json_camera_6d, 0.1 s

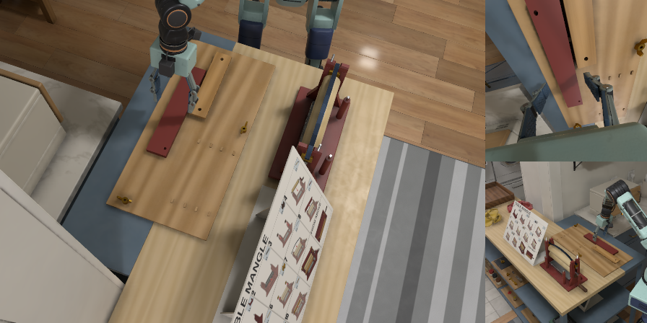R -180 -162 1198, -11 58 81, 94 32 -10, 84. Base. Camera 1108, 5 -41 -91
{"arm": {"position": [-0.180, -0.162, 1.198], "rotation": [0.315, -0.749, 0.583, 0.942, 0.319, -0.100], "gripper": 0.084}, "base": [0.000, 0.000, 0.000]}

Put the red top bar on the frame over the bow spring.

{"arm": {"position": [-0.180, -0.159, 1.201], "rotation": [0.318, -0.763, 0.562, 0.942, 0.321, -0.097], "gripper": 0.079}, "base": [0.000, 0.000, 0.000]}
